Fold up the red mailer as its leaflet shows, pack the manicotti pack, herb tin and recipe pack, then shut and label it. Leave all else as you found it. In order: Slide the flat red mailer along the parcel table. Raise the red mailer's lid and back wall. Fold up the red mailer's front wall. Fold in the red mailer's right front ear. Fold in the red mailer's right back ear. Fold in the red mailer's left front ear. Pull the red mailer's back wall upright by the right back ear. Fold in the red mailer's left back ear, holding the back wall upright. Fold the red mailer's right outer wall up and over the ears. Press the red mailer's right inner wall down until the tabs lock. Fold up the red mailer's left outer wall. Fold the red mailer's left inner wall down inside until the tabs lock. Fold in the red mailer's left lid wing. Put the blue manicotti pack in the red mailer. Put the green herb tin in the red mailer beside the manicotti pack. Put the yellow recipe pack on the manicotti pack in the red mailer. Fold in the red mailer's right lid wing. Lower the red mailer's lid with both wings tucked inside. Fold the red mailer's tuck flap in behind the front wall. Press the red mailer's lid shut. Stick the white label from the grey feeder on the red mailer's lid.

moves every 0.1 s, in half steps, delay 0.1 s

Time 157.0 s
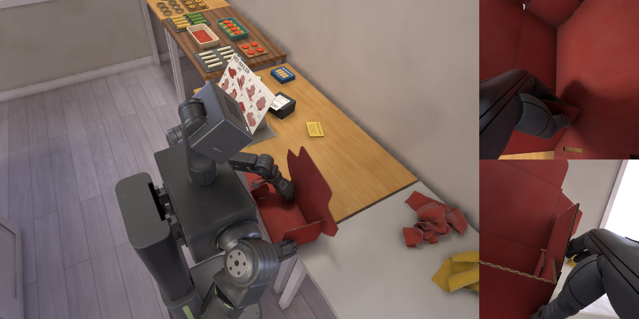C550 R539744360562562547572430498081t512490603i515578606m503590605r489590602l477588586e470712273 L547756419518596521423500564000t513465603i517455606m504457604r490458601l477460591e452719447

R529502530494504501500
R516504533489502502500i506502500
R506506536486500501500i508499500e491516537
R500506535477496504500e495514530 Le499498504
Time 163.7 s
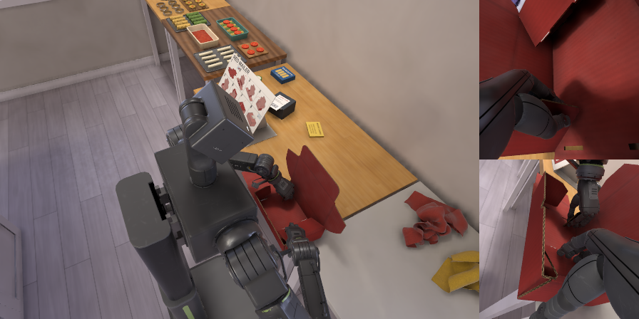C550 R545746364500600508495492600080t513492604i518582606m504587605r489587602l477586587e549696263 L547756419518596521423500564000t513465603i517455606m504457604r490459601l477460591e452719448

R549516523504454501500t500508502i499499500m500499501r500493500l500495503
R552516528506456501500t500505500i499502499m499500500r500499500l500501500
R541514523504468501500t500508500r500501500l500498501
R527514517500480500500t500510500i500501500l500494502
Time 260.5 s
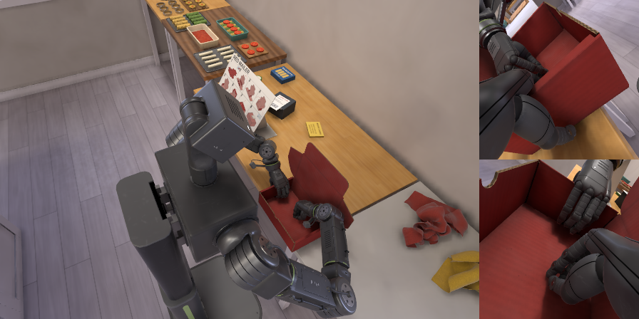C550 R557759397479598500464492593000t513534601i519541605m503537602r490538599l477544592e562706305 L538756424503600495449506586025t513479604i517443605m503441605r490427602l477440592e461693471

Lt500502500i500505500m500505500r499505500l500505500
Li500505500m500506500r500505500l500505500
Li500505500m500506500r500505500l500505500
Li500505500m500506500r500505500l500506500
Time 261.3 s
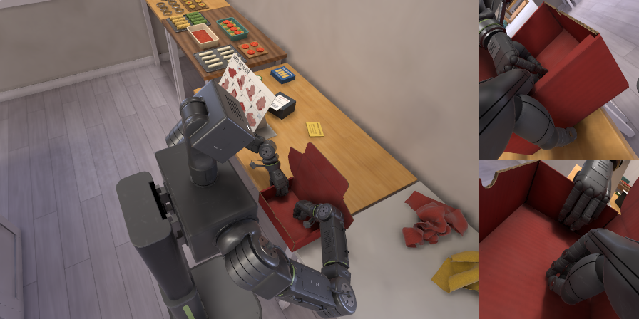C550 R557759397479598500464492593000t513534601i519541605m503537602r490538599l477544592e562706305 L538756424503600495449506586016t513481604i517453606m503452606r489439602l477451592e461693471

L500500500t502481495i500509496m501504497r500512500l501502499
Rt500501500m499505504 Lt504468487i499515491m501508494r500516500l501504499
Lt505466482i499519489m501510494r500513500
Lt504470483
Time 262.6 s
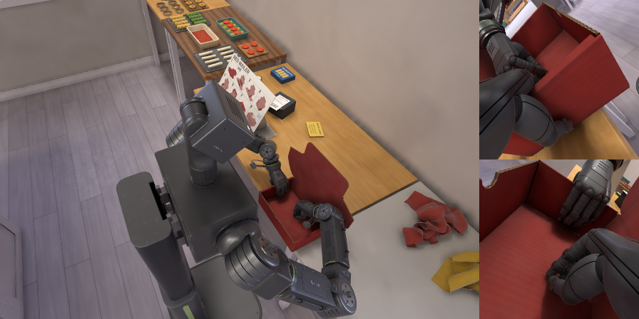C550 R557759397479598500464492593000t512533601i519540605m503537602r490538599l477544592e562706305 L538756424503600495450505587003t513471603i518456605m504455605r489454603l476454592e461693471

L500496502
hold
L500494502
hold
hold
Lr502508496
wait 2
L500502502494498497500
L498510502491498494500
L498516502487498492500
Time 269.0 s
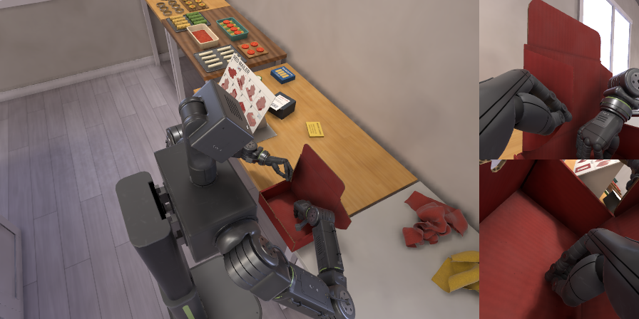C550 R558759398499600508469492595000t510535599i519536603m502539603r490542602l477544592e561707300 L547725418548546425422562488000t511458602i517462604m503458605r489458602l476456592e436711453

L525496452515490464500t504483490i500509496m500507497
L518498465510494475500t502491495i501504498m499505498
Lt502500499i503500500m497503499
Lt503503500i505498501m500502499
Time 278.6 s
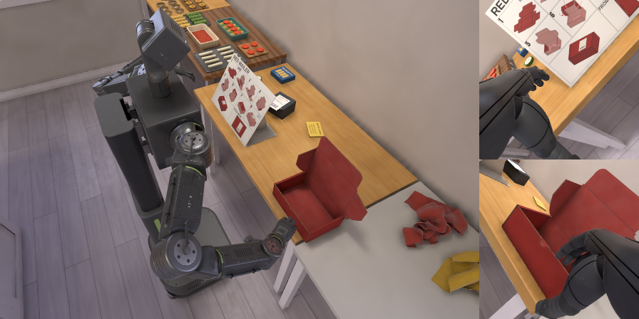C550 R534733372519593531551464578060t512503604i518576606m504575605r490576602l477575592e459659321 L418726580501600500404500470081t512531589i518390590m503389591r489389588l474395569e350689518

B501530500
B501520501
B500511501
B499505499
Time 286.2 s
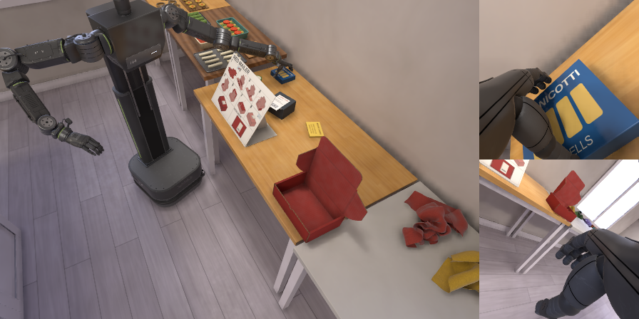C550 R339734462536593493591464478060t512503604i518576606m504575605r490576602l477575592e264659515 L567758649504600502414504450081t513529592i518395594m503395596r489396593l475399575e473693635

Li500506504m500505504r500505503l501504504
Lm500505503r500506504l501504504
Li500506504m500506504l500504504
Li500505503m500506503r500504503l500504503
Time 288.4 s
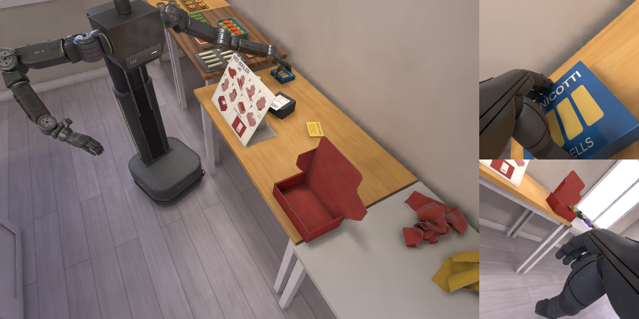C550 R339734462535593493591464478060t512503604i518576606m504575605r490576602l477575592e264659515 L567756649504600502414505450081t512525595i518408602m503409604r490409601l477414587e471694638

L467380504500518500500t500494503i500508503m500504501r500504501l500501501
L443370502500532502500t502484507i500509503m500507501l500503502
L422380494500544502500t502501500i500503502m500503501l500501500
L424416491499544504500t501502500i500505500m500505500r499505500l500504502
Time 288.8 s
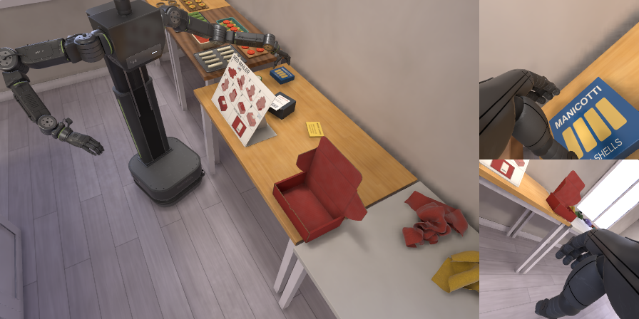C550 R339733462535593493591464478060t512503604i518576606m504575605r490576602l477575592e265659515 L561737650505600502409505460081t512517598i518418606m503415605r490413602l476416588e461692657

L451454491t500507497i500502499m500505500l500502501
Lt500502499m500504500r500505500l500498499
Li500503500m500505500r500505500l500499500
L500500500i500505500m500505500r500505500l500502501
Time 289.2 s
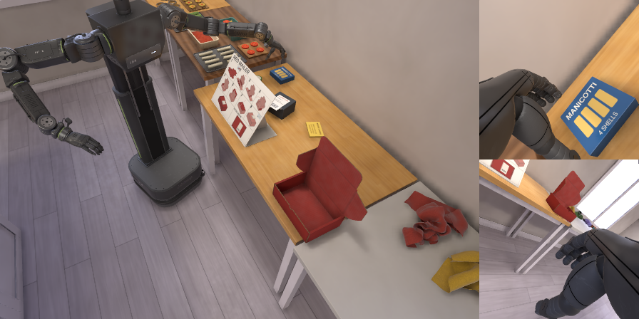C550 R339733462536593493591464478060t512503604i518576606m504575605r490576602l477575592e264659515 L553729649504600502403504475081t513522596i518421605m503420605r489418602l476416588e457690664

Lt500504498r500505500l500501500
Lt500505497i500504500m500505500r500505500l500504502
Li500504500m500505500r500505500l500505502
Li500505500m500505500r500505500l500505502
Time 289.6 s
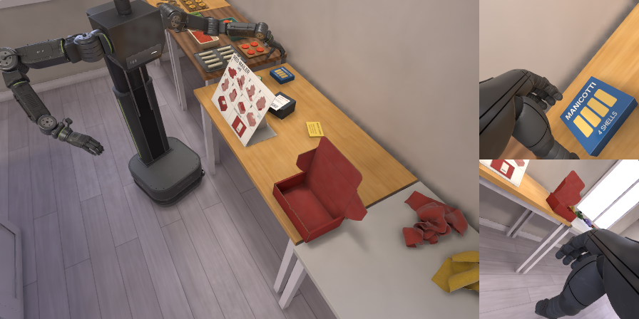C550 R339733462535593493591464478060t512503604i518576606m504575605r490576602l477575592e264659515 L553729649504600501403504475081t513526594i517427605m503426605r489425602l477420590e457690664

Li500504500m500505500r500505500l500504501
Li500505500m500505500r500505500l500505501
Li500505500m500505500r500505500l500506500
Li500505500m500505500r500505500l500506500
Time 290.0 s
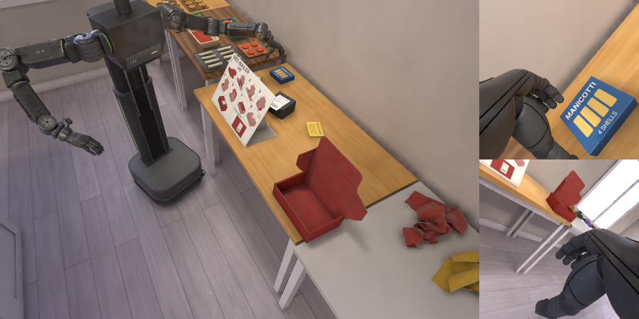C550 R339733462535593493591464478060t512503604i518576606m504575605r490576602l477575592e264659515 L553729649504600501403504475081t513527594i517432605m504432605r489431602l477427592e457690664

Li500505500m500505500r500505500l500505500
Li500505500m500505500r500505500l500505500
Li500506500m500505500r500505500l500505500
Li500506500m500505500r500505500l500505500
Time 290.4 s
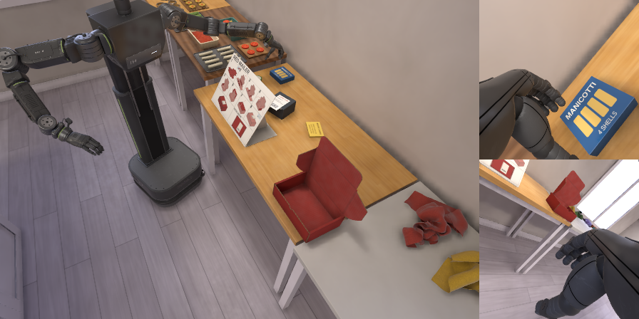C550 R339733462535593493591464478060t512503604i518576606m504575605r490576602l477575592e264659515 L553729649504600501403504475076t513527594i517439605m504438605r489437602l477434592e457690664

Li500506500m500505500r500505500l500505500
Li500506500m500505500r500505500l500505500
Li500506500m500505500r500505500l500505500
Li500506500m500505500r500505500l500505500
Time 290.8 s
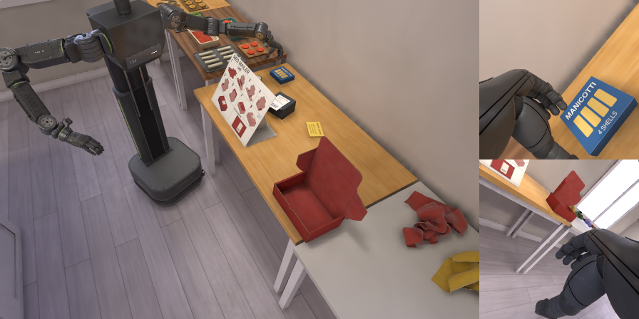C550 R339733462535593493591464478060t512503604i518576606m504575605r490576602l477575592e264659515 L553729649504600501403504475069t513527594i517446606m504444605r489443602l477440592e457690664

Li500506500m500505500r500505500l500505500
Li500506500m500506500r500505500l500505500
Li500506500m500506500r500505500l500505500
Li500506500m500506500r500505500l500505500
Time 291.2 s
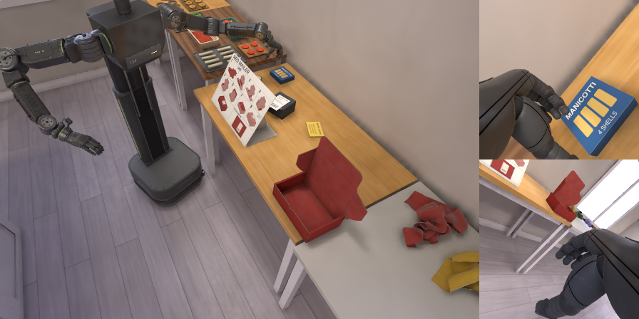C550 R339733462535593493591464478060t512503604i518576606m504575605r490576602l477575592e264659515 L553729649504600501403504475062t513527594i517453606m504451606r489449602l477446592e457690664

Lm500506500r500505500l500505500
Lt500497502i500504499m500501499r500507500l500507500
Lt500491505i500507497m500502498l500507500
Lt500497502i500499500m500502500r500503500l500502500
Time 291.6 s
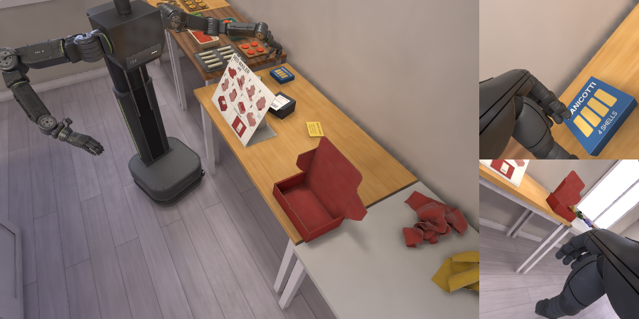C550 R339733462535593493591464478060t512503604i518576606m504575605r490576602l477575592e264659515 L553729649504600501403504475055t513526594i517459605m504456605r489456603l477453592e457690664

Lt500497502i500498501l500502500
Lt500499501
Lt500497502
Lt500497502
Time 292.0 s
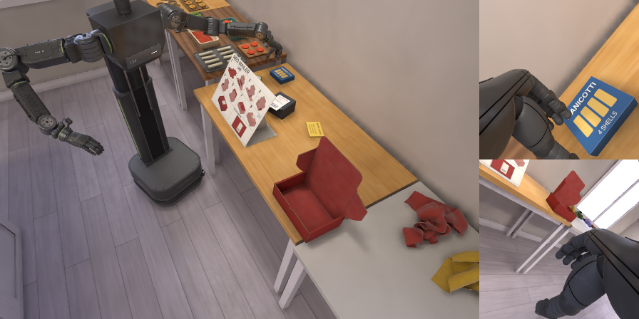C550 R339733462535593493591464478060t512503604i518576606m504575605r490576602l477575592e264659515 L553729649504600501403504475048t513519599i517458605m504458606r489458602l477456592e457690664

hold
Lt500498501
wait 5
Lt500499500i500503499m500502499
Lt500505497i500501500m500500499
Lt500501500
Li500499500m500499500
hold
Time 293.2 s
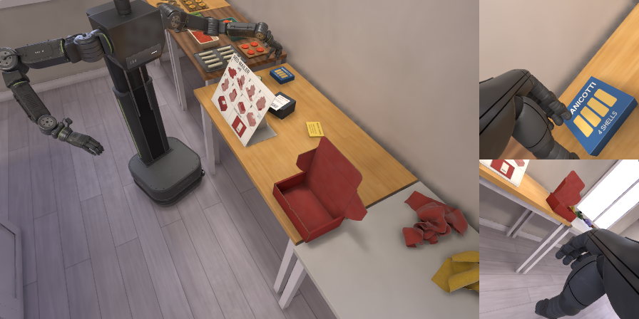C550 R339733462535593493591464478060t512503604i518576606m504575605r490576602l477575592e264659515 L553729649504600501403504475047t513519599i517460605m504458605r489458602l477456592e457690664

hold
Lt500498500
hold
hold
Lt500500501
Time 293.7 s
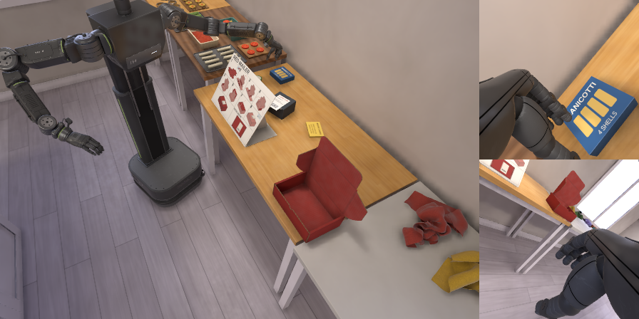C550 R339733462535593493591464478060t512503604i518576606m504575605r490576602l477575592e264659515 L553729649504600501403504475044t513517599i517462604m504458605r489458602l477456592e457690664

Lt500501500
Lt500502499m500499500
Lt500499500i500501500m500501500
Lt500492502i500504498m500503498
Lt500488504i499505497m500504498
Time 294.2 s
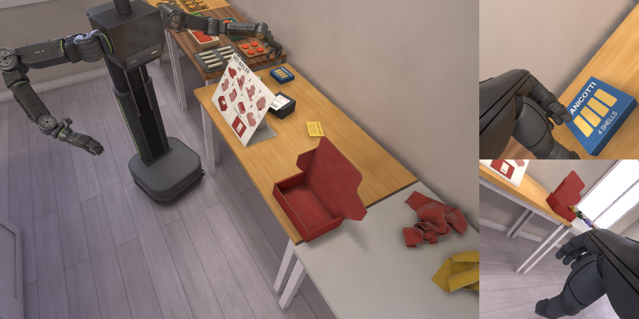C550 R339733462535593493591464478060t512503604i518576606m504575605r490576602l477575592e264659515 L553729649504600501403504475042t513516600i517464603m504459604r489458602l477456592e457690664

Lt500489503
hold
Lt500512495i501491504m500497502
Lt500493502
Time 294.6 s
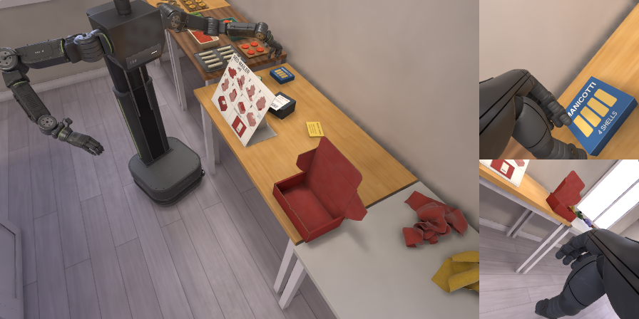C550 R339733462535593493591464478060t512503604i518576606m504575605r490576602l477575592e264659515 L553729649504600501403504475031t513508602i516466602m504461603r489458602l477456592e457690664

Lt500494502
Lt500505499
Lt500511497
Lt501494501i501479503m499474502r499474501l498476502
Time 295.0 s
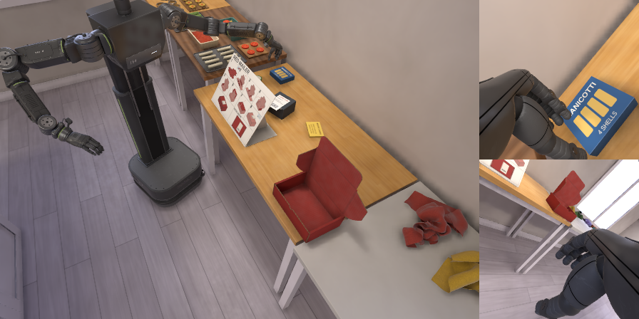C550 R339733462535593493591464478060t512503604i518576606m504575605r490576602l477575592e264659515 L553729649504600501403504475041t513512602i517459605m504459605r489458602l477456592e457690664

Lt501491503i500461501m500463501r500461500l499463497
Lt502497502i500461500m500460500r499461500l499467496
Lt502509497i500466494m501471497r501472496l502476491
Lt499515493i500476491m500477493r501477493l500481489
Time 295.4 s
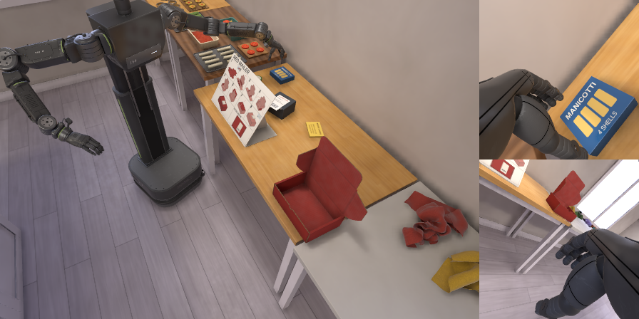C550 R339733462535593493591464478060t512503604i518576606m504575605r490576602l477575592e264659515 L553729649504600501403504475079t515508604i518417606m503417606r488416603l475420590e457690664

Lt498517491i500482490m500478489r501482491l500482487
Lt497518488i500482488m500482489r501481488l498480483
Lt499513491i500486490m500488492
Lm500492494r500491493
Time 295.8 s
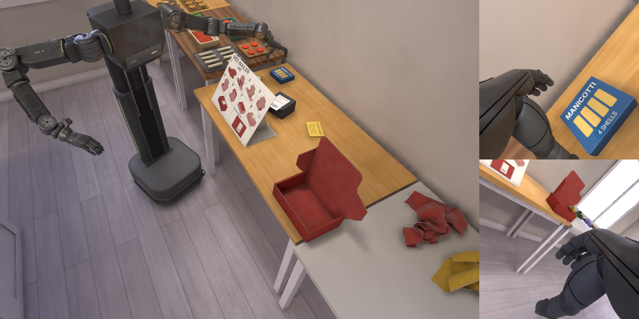C550 R339733462535593493591464478060t512503604i518576606m504575605r490576602l477575592e264659515 L553729649504600501403504475081t512529592i518394593m503394594r490393591l475398574e457690664

Lt501502497
hold
hold
L506504499500496500500
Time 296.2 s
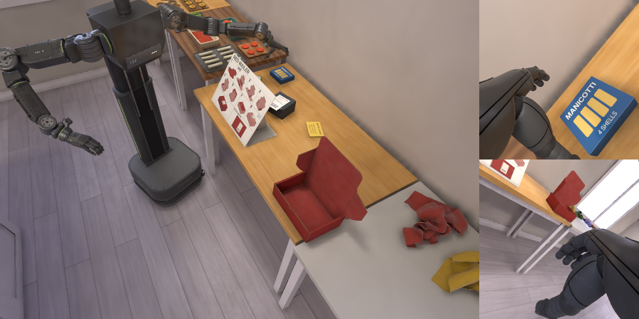C550 R339733462535593493591464478060t512503604i518576606m504575605r490576602l477575592e264659515 L553729649504600501403504475081t513531589i518390590m503389591r490389588l474396571e457690664

L516514499500488498500
L527522499500482498500
L531526499501478496500
L533528498501478496500
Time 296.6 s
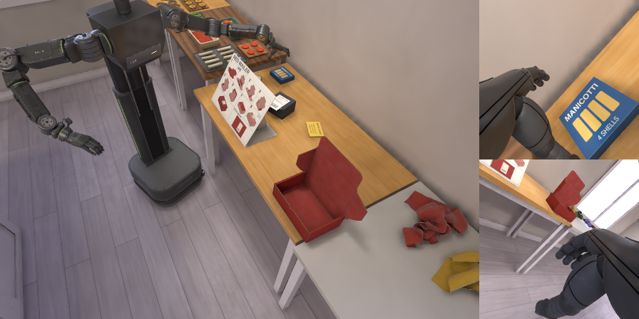C550 R339733462535593493591464478060t512503604i518576606m504575605r490576602l477575592e264659515 L557732649504600502406505467081t513531589i518390590m503389591r490389588l474396571e460691660

L533530498501478496500
L533530498501478496500
L533528500501478496500
L525532498500482498500
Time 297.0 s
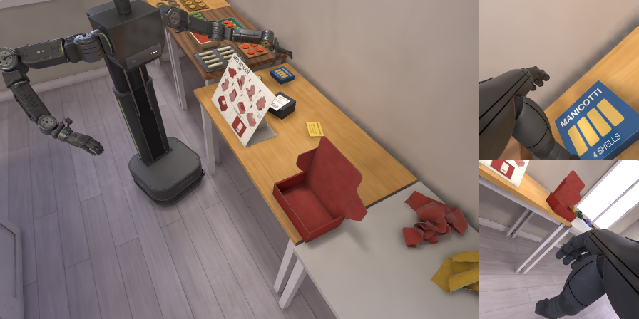C550 R339733462535593493591464478060t512503604i518576606m504575605r490576602l477575592e264659515 L563738648506600503411506454081t513531589i518390590m503389591r490389588l474396571e465693651

L514540499502488498500
L504548499
L500554502
L498544502
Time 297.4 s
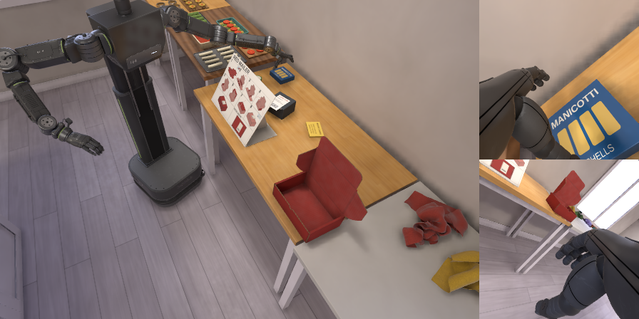C550 R339733462535593493591464478060t512503604i518576606m504575605r490576602l477575592e264659515 L565745648506600504414507450081t513531589i518390590m503389591r490389588l474396571e468695645

L498526502
hold
L498500500
hold
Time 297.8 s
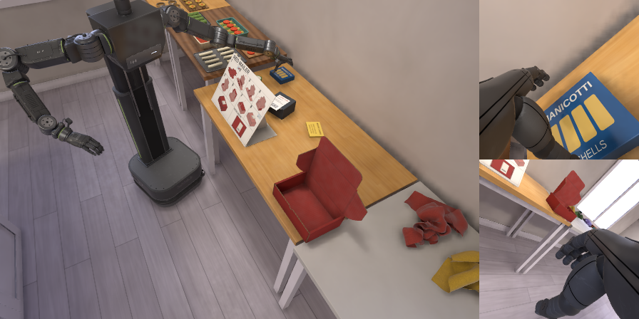C550 R339733462535593493591464478060t512503604i518576606m504575605r490576602l477575592e264659515 L565749648506600504414507450081t513531589i518390590m503389591r490389588l474396571e468695644

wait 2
L500510500t499498503i500503503m500503503r500503502l501502503
L500520500498500502500i500501501m500501501r500505504
L498528500t500494504i500504502m500502501
L498528500t500497502i500503502m500503502
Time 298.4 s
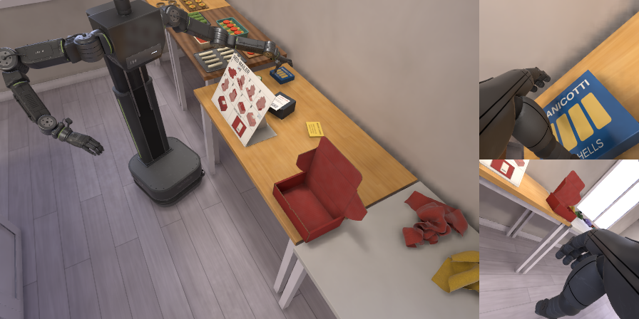C550 R339733462535593493591464478060t512503604i518576606m504575605r490576602l477575592e264659515 L565752648506600503414506450081t512528592i518392592m503391592r490393591l475398573e468696642

L498528500500500502500t500496502i500504503m500503501
L498526500t500492505i500506504m500504502
L498520500t500501499i500499500m500500501
Lt500497502i500502501m500502501
